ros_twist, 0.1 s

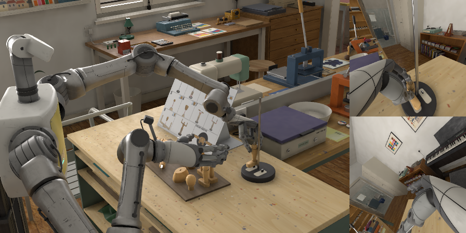R 575 -208 327, 73 67 -15, 65 -74 -15, 104, tips 9 -10 133, 25 112 135, 7 113 135, -11 113 131. L 828 127 103, 10 -45 -89, -98 -21 -1, 15, tips 16 -34 134, 26 -66 136, 7 -65 135, -11 -47 60. Base. Camera 328 -1374 939, 12 91 -40, 99 -15 -5

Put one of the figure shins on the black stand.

right_twist: {linear: {x: 0.000, y: 0.000, z: 0.000}, angular: {x: 0.00, y: 0.00, z: 0.00}}
right_gripper: {position: 0.104}
right_thumb: {thumb_x: 0.000, thumb_y: 0.000, thumb_z: 0.000}
right_index: {index_x: 0.000, index_y: 0.000, index_z: 0.000}
right_middle: {middle_x: 0.000, middle_y: 0.000, middle_z: 0.000}
right_ring: {ring_x: 0.000, ring_y: 0.000, ring_z: 0.000}
left_twist: {linear: {x: 0.003, y: 0.003, z: -0.017}, angular: {x: 0.00, y: 0.00, z: 0.00}}
left_gripper: {position: 0.000}
left_thumb: {thumb_x: 0.000, thumb_y: 0.000, thumb_z: 0.000}
left_index: {index_x: 0.000, index_y: 0.000, index_z: 0.000}
left_middle: {middle_x: 0.000, middle_y: 0.000, middle_z: 0.000}
left_ring: {ring_x: 0.000, ring_y: 0.000, ring_z: 0.000}
cmd_vel: {linear: {x: 0.000, y: 0.000}, angular: {z: 0.00}}
